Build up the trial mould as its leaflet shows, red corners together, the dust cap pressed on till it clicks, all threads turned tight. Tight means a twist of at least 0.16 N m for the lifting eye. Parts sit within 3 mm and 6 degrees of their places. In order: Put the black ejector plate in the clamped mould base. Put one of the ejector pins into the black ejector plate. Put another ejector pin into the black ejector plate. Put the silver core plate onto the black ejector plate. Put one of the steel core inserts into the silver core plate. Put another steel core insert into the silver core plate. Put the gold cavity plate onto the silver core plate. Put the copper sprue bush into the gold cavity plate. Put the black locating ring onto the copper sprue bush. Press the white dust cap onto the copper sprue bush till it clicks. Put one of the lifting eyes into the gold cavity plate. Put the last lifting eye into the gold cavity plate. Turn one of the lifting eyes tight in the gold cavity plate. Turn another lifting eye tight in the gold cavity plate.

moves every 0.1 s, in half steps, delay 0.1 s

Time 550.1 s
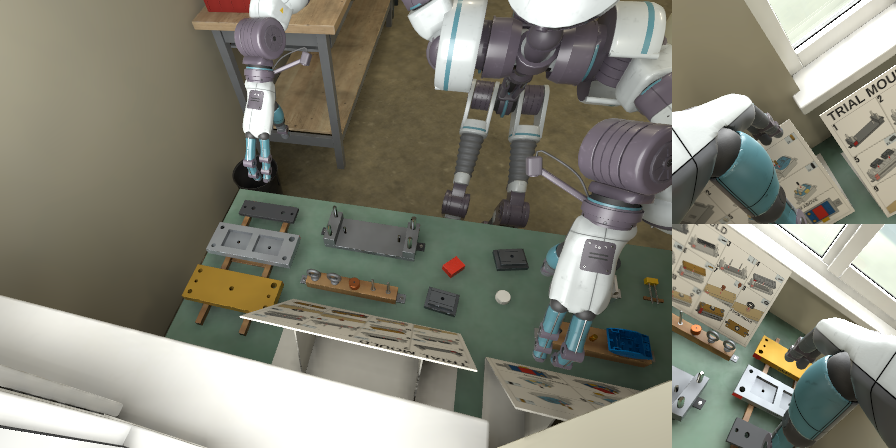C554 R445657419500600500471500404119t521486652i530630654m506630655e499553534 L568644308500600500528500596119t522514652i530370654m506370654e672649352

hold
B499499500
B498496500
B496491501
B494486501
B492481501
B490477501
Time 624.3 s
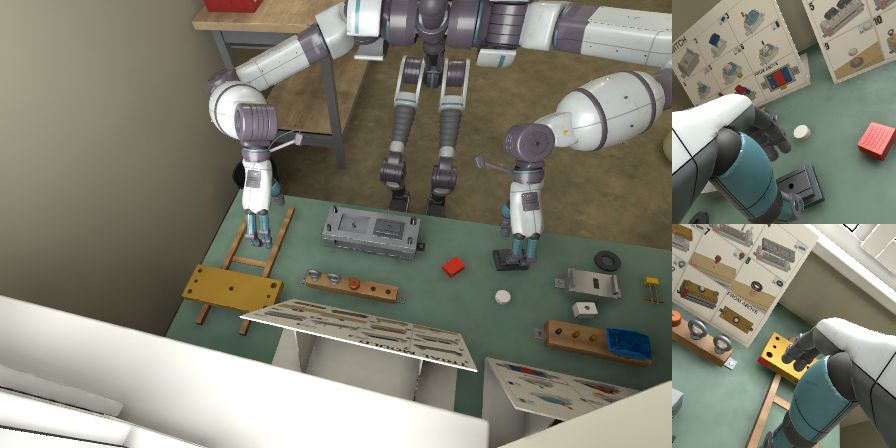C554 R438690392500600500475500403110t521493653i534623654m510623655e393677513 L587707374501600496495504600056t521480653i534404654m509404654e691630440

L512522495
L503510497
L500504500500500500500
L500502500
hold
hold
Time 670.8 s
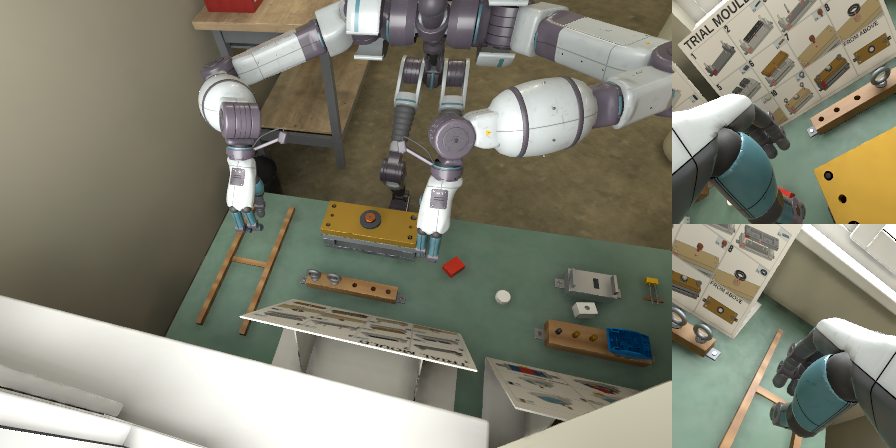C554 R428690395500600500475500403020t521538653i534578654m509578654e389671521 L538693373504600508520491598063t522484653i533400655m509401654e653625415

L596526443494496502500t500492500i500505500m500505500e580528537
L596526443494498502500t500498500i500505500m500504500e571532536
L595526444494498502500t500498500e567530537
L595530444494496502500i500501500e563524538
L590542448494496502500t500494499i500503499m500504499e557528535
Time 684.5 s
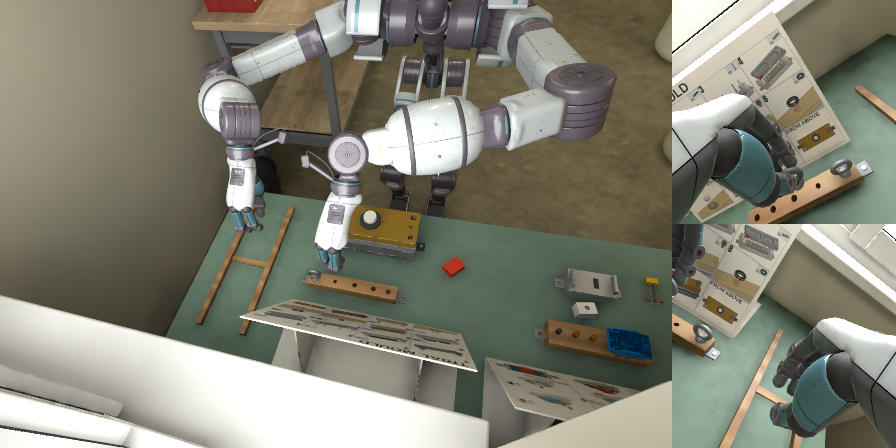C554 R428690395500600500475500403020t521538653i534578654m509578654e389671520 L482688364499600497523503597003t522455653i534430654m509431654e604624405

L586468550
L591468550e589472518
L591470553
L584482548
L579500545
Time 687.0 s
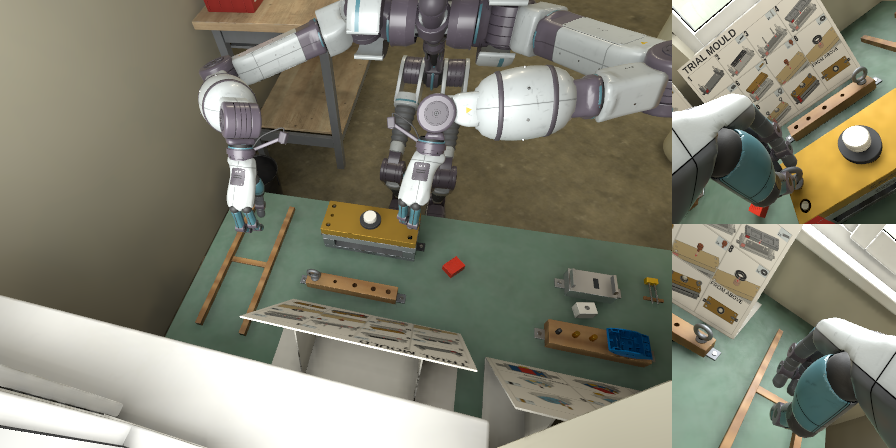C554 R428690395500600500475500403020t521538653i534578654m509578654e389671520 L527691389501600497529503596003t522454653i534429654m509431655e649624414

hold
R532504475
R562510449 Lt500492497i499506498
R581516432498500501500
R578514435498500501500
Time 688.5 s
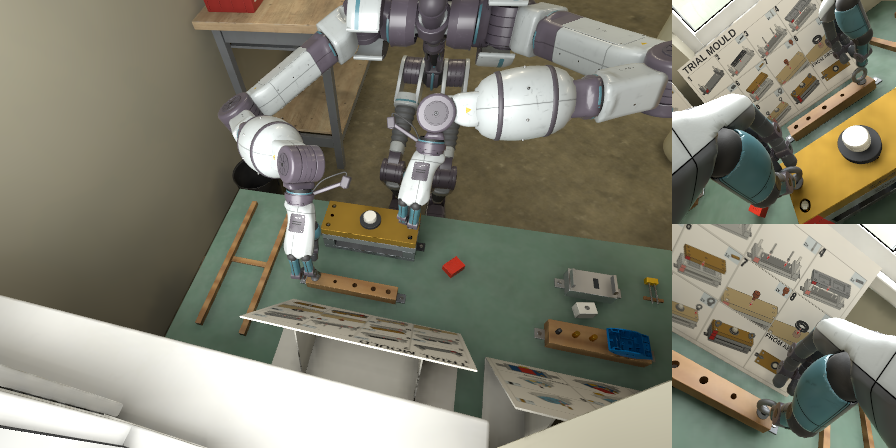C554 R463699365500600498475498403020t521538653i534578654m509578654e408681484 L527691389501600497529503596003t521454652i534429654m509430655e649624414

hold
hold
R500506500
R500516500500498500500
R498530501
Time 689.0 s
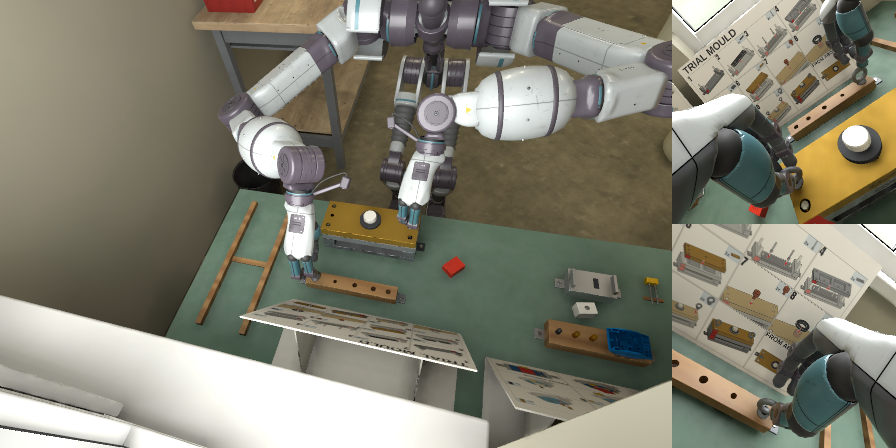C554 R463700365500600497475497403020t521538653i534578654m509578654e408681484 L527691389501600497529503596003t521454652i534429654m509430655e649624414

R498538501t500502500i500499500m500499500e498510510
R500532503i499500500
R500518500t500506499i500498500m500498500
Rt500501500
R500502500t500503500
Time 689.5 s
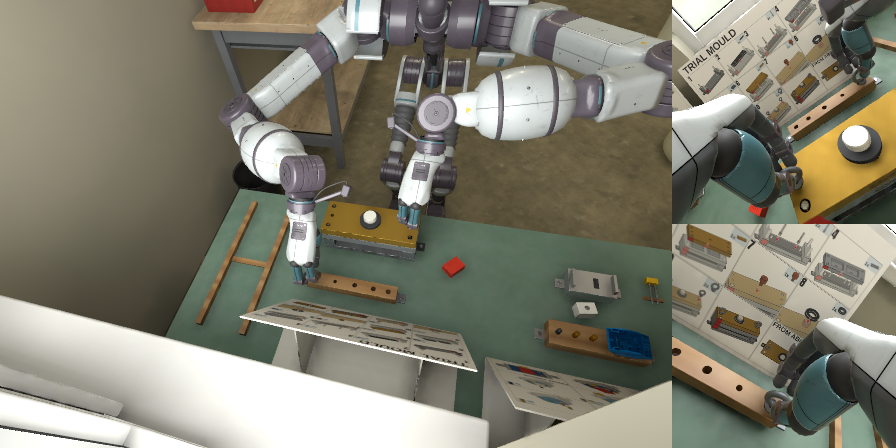C554 R462707365500600498475498403015t521542653i533577654m509577654e408684486 L527691389501600497529503596003t521454652i534429655m509430655e649624414

Rt500498500
Rt500502500i500497500m500497500
Rt500504500i500496500m500496500
Rt500504500i500496500m500496500
Rt500504500i500495500m500495500
Rt500504500i500495500m500495500 Lt501492498i499507498
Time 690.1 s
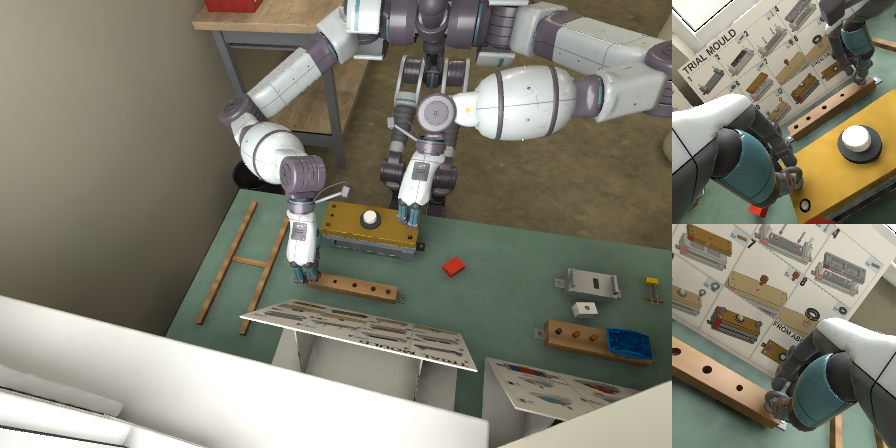C554 R462707365500600497475497403007t522545653i534572655m509572654e408684486 L527691389501600497529503596003t521454652i534429654m509430655e649624414

Rt500499500i499500500m501500500
Rt500504498i499499499m500500499
Rt501509497i499497498m500498498
Rt501511497i499496498m499496498
Rt501509497
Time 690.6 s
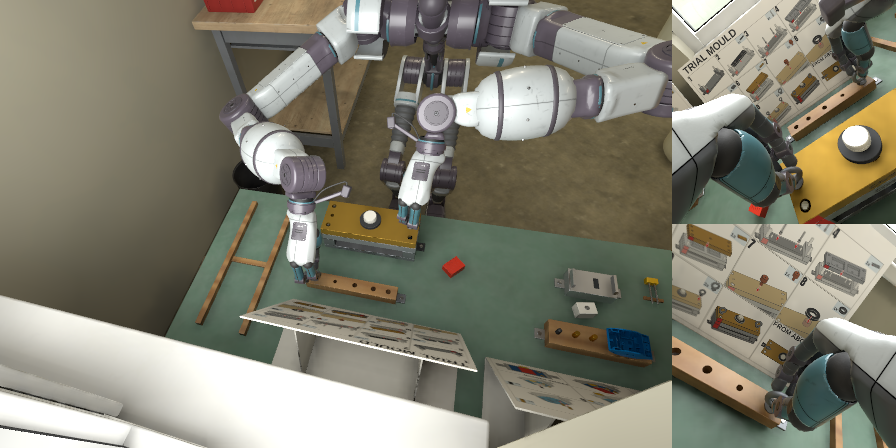C554 R462707365500600498475498403004t522546653i533571654m509571654e408684486 L527691389501600497529503596003t522454653i534429655m509430655e649624414

Ri499495499m499495498
hold
hold
R500488500
R501474504
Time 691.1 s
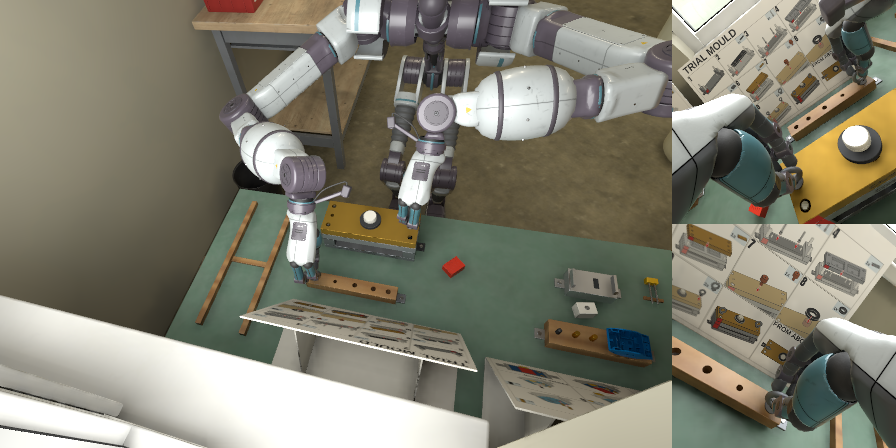C554 R462707365500600498475497403004t522546652i533571655m508571654e408684486 L527691389501600497529503596003t522454653i534429655m509430655e649624414

R505450515
R511432531
R517420554
R523422573e479466516
R527434586e476470524
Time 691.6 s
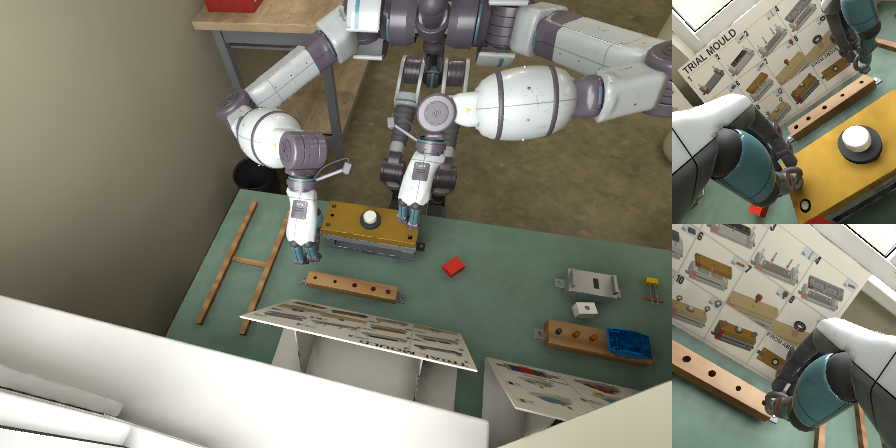C554 R465693373500600497475497403004t522546652i533571655m508571654e407680486 L527691389501600497529503596003t522454653i534429655m509430655e649624414

R529452594e477478528
R533474602e476488534
R532490604e479496537
R528506590503500500500e482500534
R520514565
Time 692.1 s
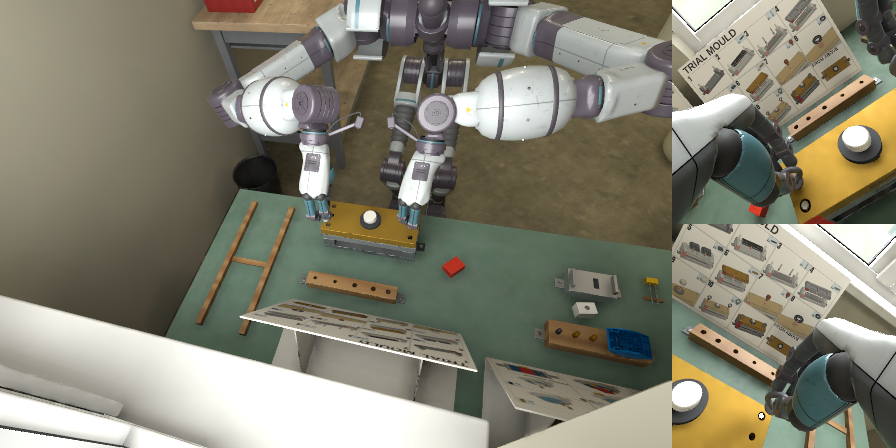C554 R473684397499600496475496403004t522546652i533571655m508571654e400675494 L527691389501600497529503596003t522454653i534429655m509430655e649624414

R512518535
R505512512
R501506502
hold
Lt501492498i498508497
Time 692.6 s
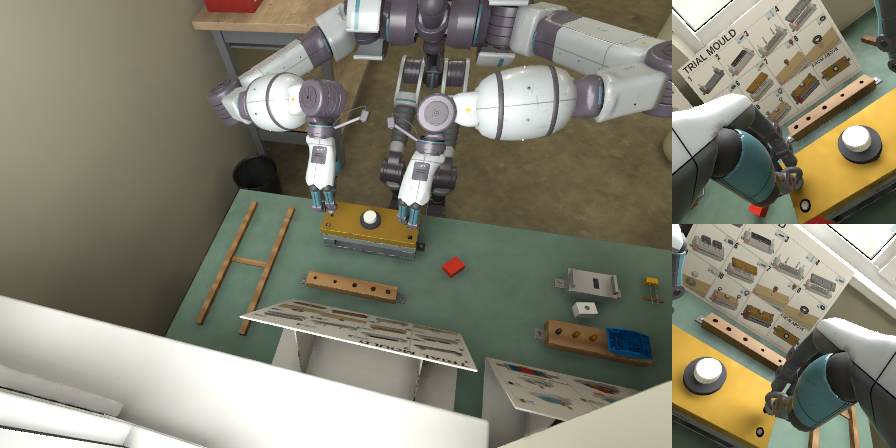C554 R475687403499600497475497403004t522546652i533571655m508571654e399676498 L527691389501600497529503596003t522454653i534429655m509430655e649624414

hold
R498500501
R498506501496502498500
R498510501492502497500
R498512501
R498510501
R501510502
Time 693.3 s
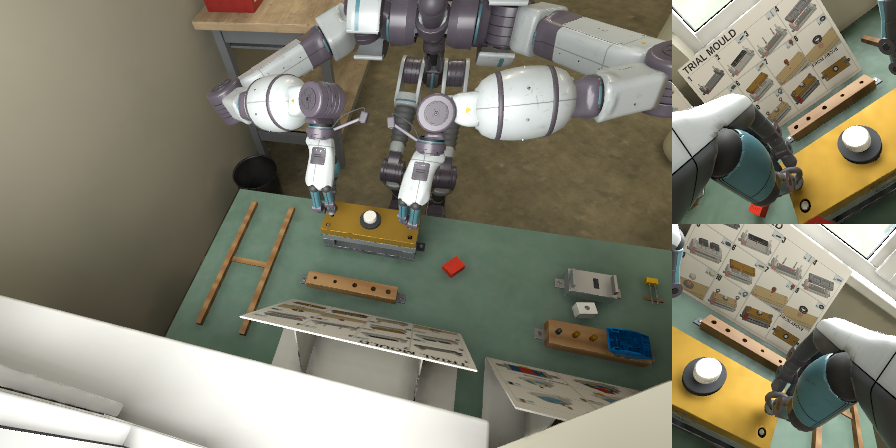C554 R475689403501600494474494404004t522546652i533571655m508571654e398678501 L527691389501600497529503596003t521454653i533430655m509430655e649624414

R501510502t500508498
R501506504
R501502507
hold
hold
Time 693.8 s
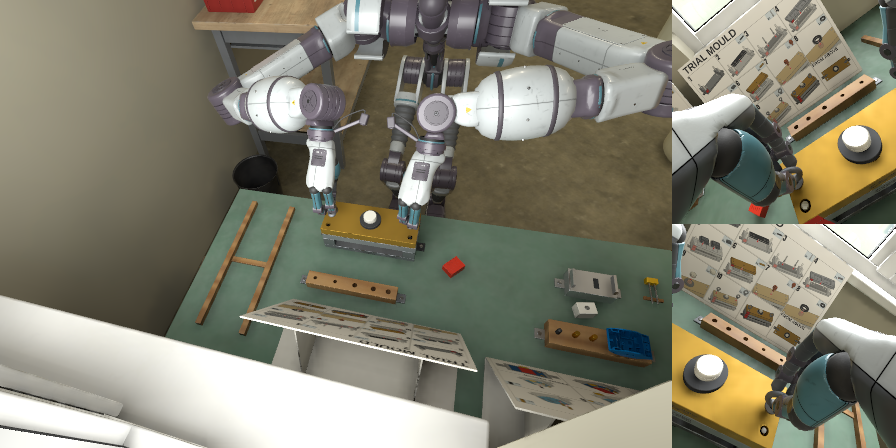C554 R475690403501600494474494404003t521547653i533571655m508571654e398678501 L527691389501600497529503596003t522454653i533430654m509430655e649624414

R501502504
hold
Rt500505498i500495498m500496498 Lt501494498i499506498m500505498
R500500500507500502500t500502499i500498499m500499499 L501500502503500500500t500498499i500502499m500502499
R500496497513500502500t500499500i499500500m500501500 L501496502507500502500t500501500i500499500m500499500
R500496497511500501500i499501500 L501496502
Rt500499500 Lt500501500m500499500
Rt500499500i500501500m500501500 Lt500501500i500499500
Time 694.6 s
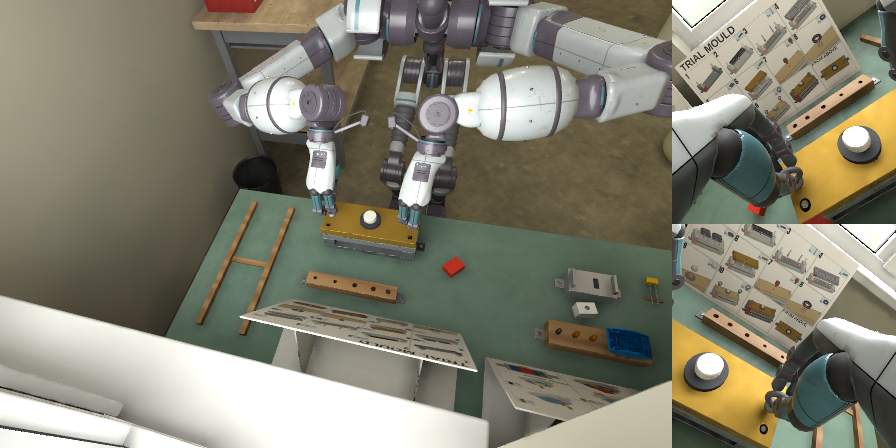C554 R475690403500600500474500403006t521546653i533573655m509573654e399678498 L527690389500600500529500596006t521455653i534428655m509429655e650624414

Rt500497500i500503500m500503500 L500498500t500503500i500498500m500497500
R505502496t500493500i500507500m500508500 L503502495t500507500i500494499m500492499
R509506489t500490501i500509500m500510500 L508506488t500510500i500490499m500489499
R513510481t500488501i501510500m500511500 L511510480t500511500i500489500m500489499
R513508478t500490500i501508500 L513508475t500510500i500491500m500492500
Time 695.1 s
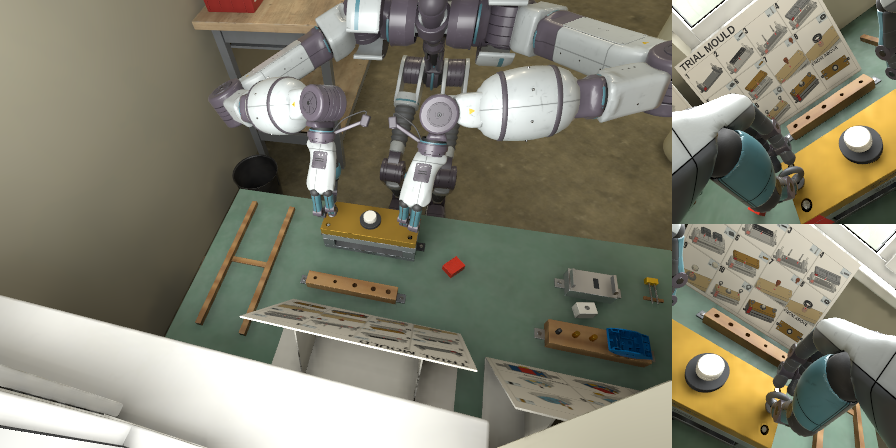C554 R476690402500600500474500403020t521539653i533580655m509580654e400678497 L527691389500600500529500596020t521462653i534421654m509421654e651624414

R510506484 L510504484
Li500498500
R500500500
L498500501
hold
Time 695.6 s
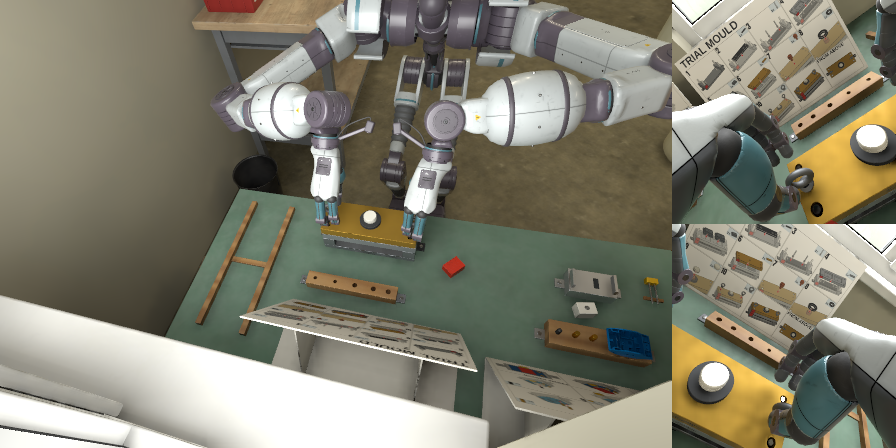C554 R478692399500600500474500403037t521530653i534587655m509587654e401679494 L529692385500600500529500596038t521471653i534413654m509413654e653626415

hold
hold
L500502500
hold
hold
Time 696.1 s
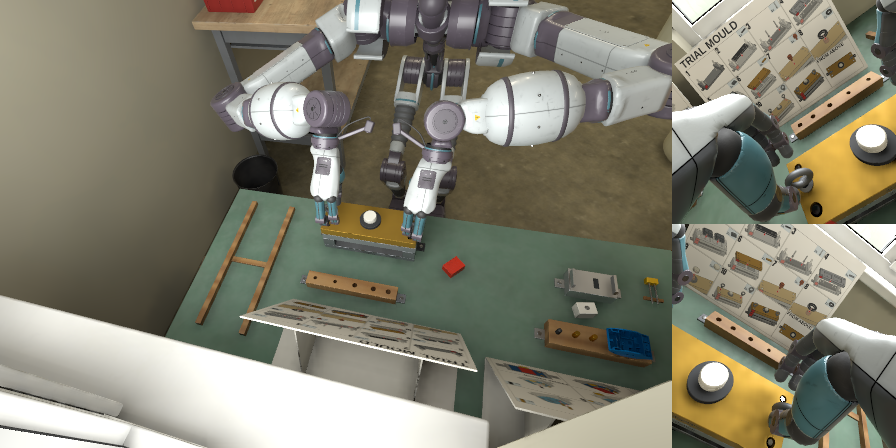C554 R478691399500600500474500403037t521530653i534587655m509587654e401679494 L529692385500600500529500596038t521471653i534413654m509413654e652626415

hold
R506500476500494500500 L505500475500494500500e497496500
R509500452500488500500 L506500452500488500500e493494498
R491502444500484500500t500499500 L490500445500484500500e470494489
R468502457500484500500t501502500e492492509 L468502457500484500500t500497500
R449502486500486500500t500503500e476490537 L449500486500484500500t501496500
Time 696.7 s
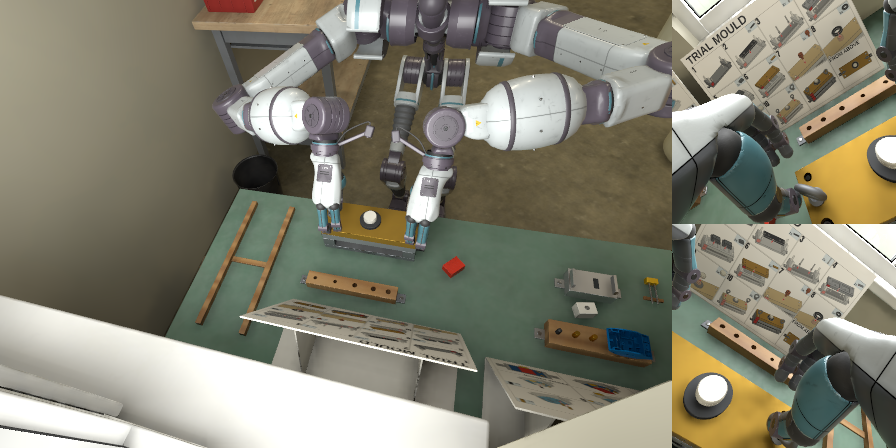C554 R478691392500600500481500402041t522526653i534587655m509587654e403679491 L529692378500600500522500597041t521474653i534413654m509413654e650625414

R445500516499486498500t499503500e468490554 L446498517497484500500t502495500
R463500543499486498500t497502500e466494561 L467500544497484500500
R489500557497484500500t496499500 L493502559499484498500t503501500
R523500554498484501500t497496501 L525500553500482500500
R548500537500484500500t499495501 L550502536500484500500t500505501
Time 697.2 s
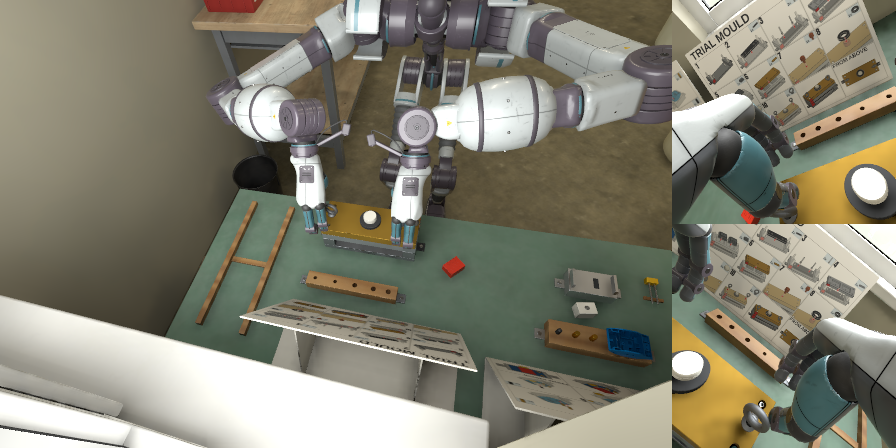C554 R469692396500600500494500400033t521533653i534587655m509587654e397677502 L521692382500600500509500600033t522466653i534413654m509413654e638623410

R561500506502484499500t501495501 L561502503500484500500t499506501e542496514
R557502477502486499500t502496500 L557504474502484499500
R533502453502486499500t503498500 L533502453502484499500t496503500
R508502442500486500500t504501500 L505502442502484499500
R476502452500486500500t504504500 L474500451500484500500t497497499
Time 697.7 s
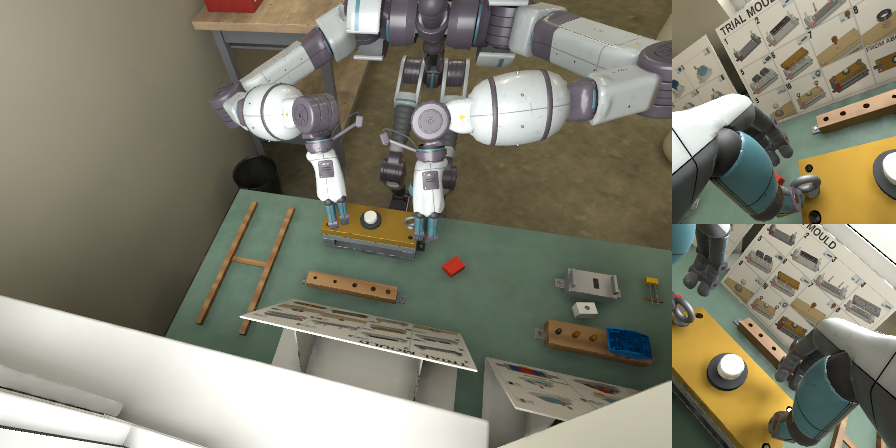C554 R481692396500600500507500400043t519524654i534587655m509587654e400679496 L533693382499600500494500600042t523476654i534413654m509413654e646624413

R454502471500486500500t502505499e489492518 L452500473500484500500t499495499e436492481
R444500503499484498500t499505499e476486542 L447500506499484498500t501495499
R451500532497484500500t496503499 L455498534499484498500t504497500
R475502554499486498500t495499500 L479500555499484498500t505501501
R504502560500486500500t496496501 L507500560499484498500
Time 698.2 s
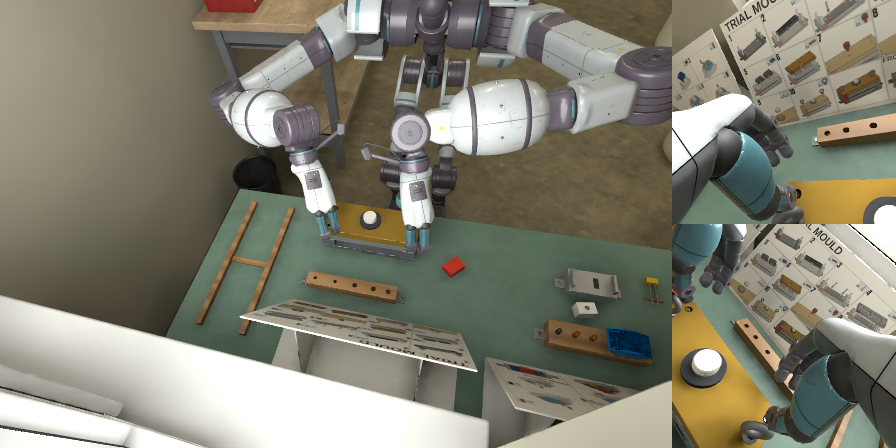C554 R472692392500600500520500402034t524533652i534588655m509587654e398677500 L524693378500600501480499598033t519467652i534413654m509413654e633623409

R537500545500490500500t498495501 L537502545t501505501
R557500522t500495501 L555502521500496500500t499505501e546494513
R557502490t502496501 L556502486t498505501
R545502463t503498501 L544502462t497503500
R515502447t504501500 L514502446t496499500
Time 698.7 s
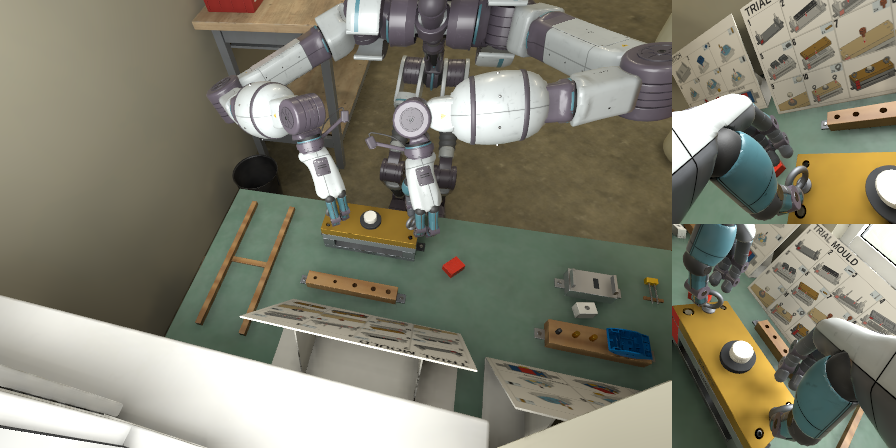C554 R480692400500600500527500404041t518526653i534588655m509587654e397679502 L531693386500600499473500596040t524474654i534413654m509413654e638622410

R486502444t504504500 L484502445
R457502460t502505499e498492501 L457502463t499495499e460498487
R443502486t499506499 L444500488t502494499e446496486
R445500519 L446498520t504495499e448490489
R459502544t495500500 L460500545t505499500
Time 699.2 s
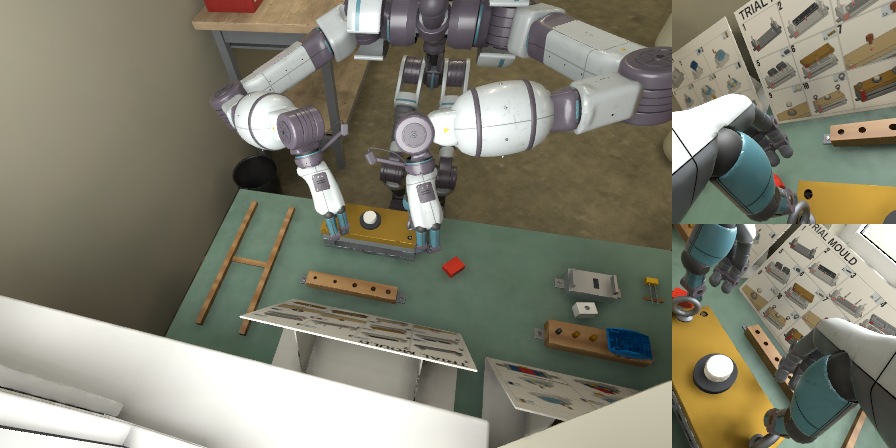C554 R477692390500600501527501404036t526531653i534588655m509587654e400678497 L528693376500600501473499596037t517470653i534413654m509413654e635623409

R490502556t496496500 L492500558t504503501
R522500555t498495501 L522502555
R547500533t500494501 L549502532t500505501
R558500505t501495501 L558502503t498505501e554502514
R550502472t502497500 L549502471e549500513
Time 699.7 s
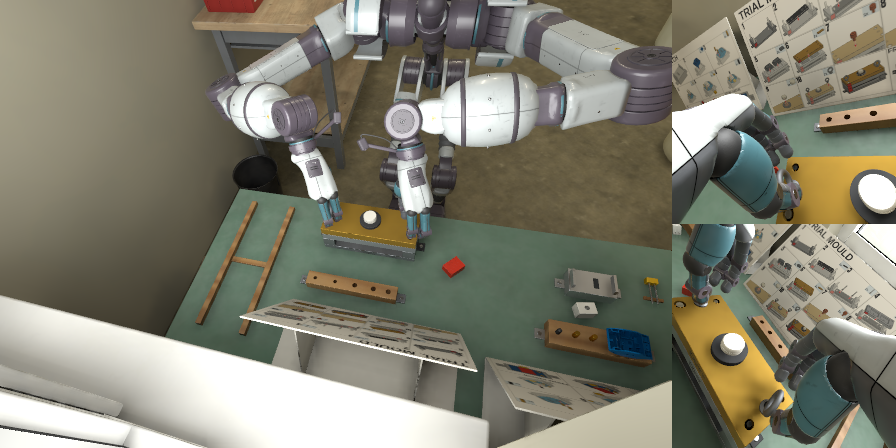C554 R475692401500600500527500404037t519530653i534587655m509587654e396678506 L527693387500600499473501596036t525469653i534413654m509413654e634623409

R532502451t503499500 L529500451t496501500e529500509
R500502445t504502500 L498502446e499504498
R471502451t503505500 L471502451t498496499e474504491
R448498474t501506499 L449500475t500495499e449498486
R442502503t498506499 L442500503t503495499e449496486
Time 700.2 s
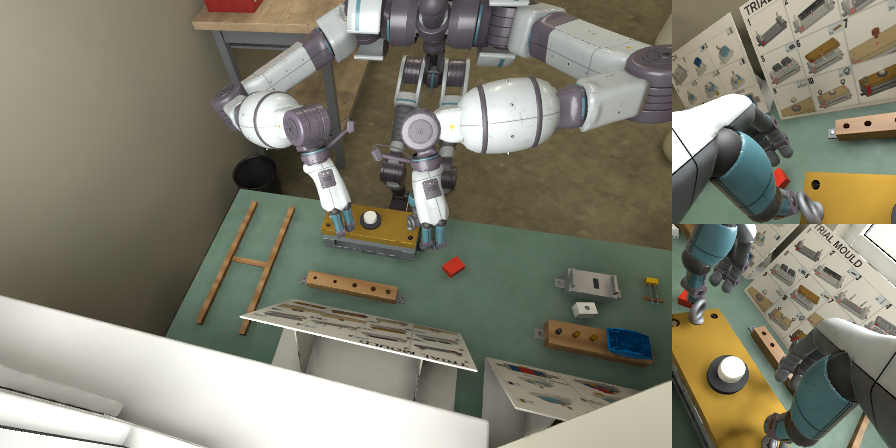C554 R480693391500600501527501404043t525524654i534588655m509587654e401679495 L532693377500600500473500596042t518475654i534413654m509413654e638623410

R452502533t495503499 L452500533t505497500e457496490
R472502553t494498500 L475502554t505501501e472496495
R506500556t496495501 L507500557t503504501
R535500546t499494501 L537500545
R557500517t501494501 L556500515t499505501
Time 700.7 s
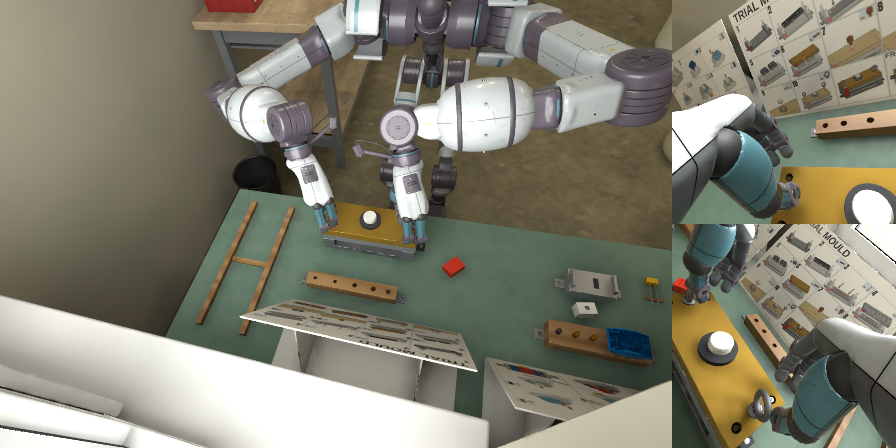C554 R472693398500600500526500404034t519533652i534588655m509587654e396678506 L523693384500600500473500596034t524467653i534413654m509413654e630622408

R553500494t502499501i500497500m500499500 L553502494t497501501i500501500m500502500
R511498498t503500500i500495499m500495500e502494493 L510498499t496501500i500504500m500505500e508494506
R466496516i500495500 L466496516e462488493
R457494521t502505500i499499500m500500499 L456494522t499498499i500504500
R478498514t502511498i499496499m500499499 Lt500493499i499500500m500501499
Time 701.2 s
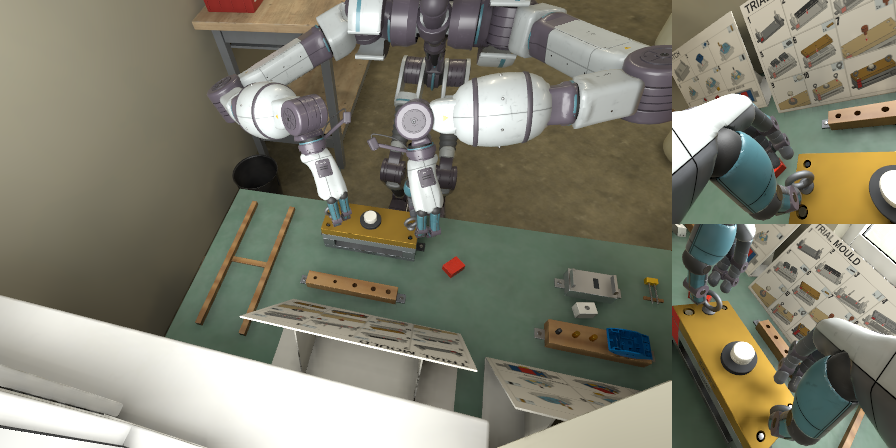C554 R478692401499600500527500404035t520528653i534583654m509584654e396677505 L530693387499600500473500596035t522471653i534416654m509417654e635622410

Rt501500500i500499500m500499500 Lt500498500i500500501m501500500
Rt500501500 L506502495t500497500i500501500m500500501
Rt500501500i500499500m501500500 Lt500497500i500503500m500502500
R497500500t501510498i499496499m500497499 Lt499500500i500501500m499500500
R496500501t500500501i500501500m500500501 L497498503t499499500
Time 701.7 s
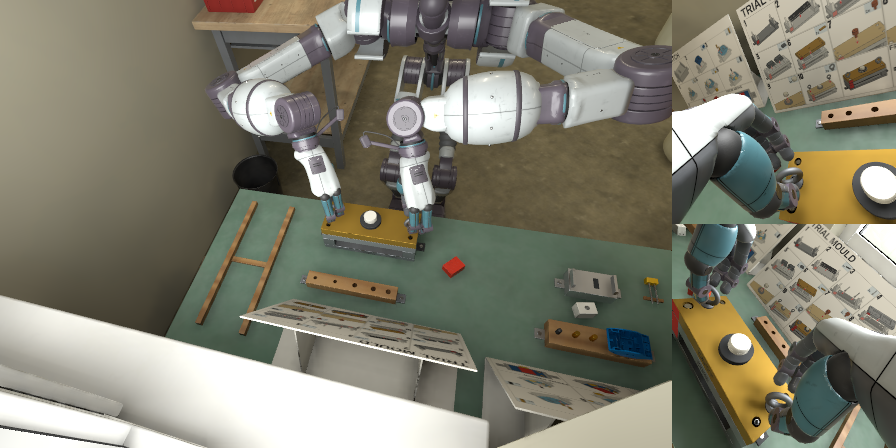C554 R475692403500600500527500404028t521533653i534581655m509583654e395677507 L527693388500600500473500596028t522467653i533418655m509418655e633622409

R497500500t500500501i501500500m500499500 L497498503m500499500
Rt499495502i501503501m500501501
Rt500498500
L499500498
hold
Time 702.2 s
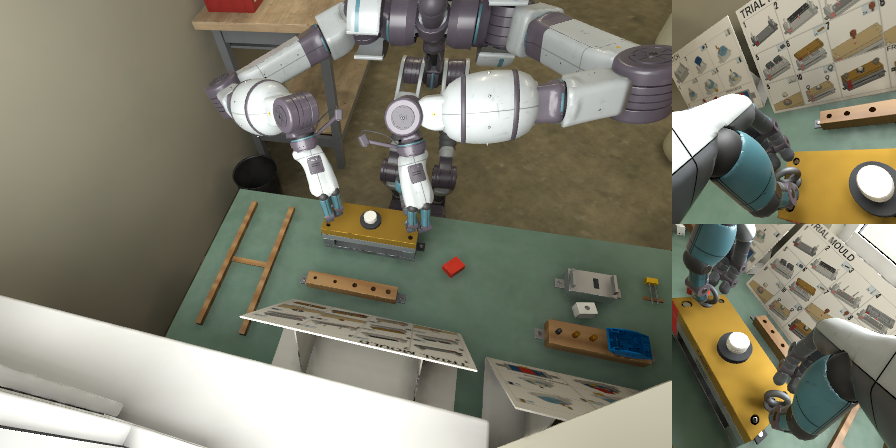C554 R475692403500600500527500404028t521534653i534582655m509582655e395677508 L526692389500600500473500596028t521466653i533418655m509418654e632622409

R500500500500498500500t500503500i500496500m500497500 L500500500500502500500t500498500i500503500m500502500
R500500500500490500500t500502500i500498500m500499500 L506504500500504500500t500499500i500501500m500501500
R503500500500486500500t500507499i499495499m500496499 L508506501500506500500t501493499i500504499m500503499
R503502500500490500500t500501500i500498500m500498500 L508504501t500499500i500502500m500501500
Rt500501500i500498500m500499500 Lt500499500i500502500
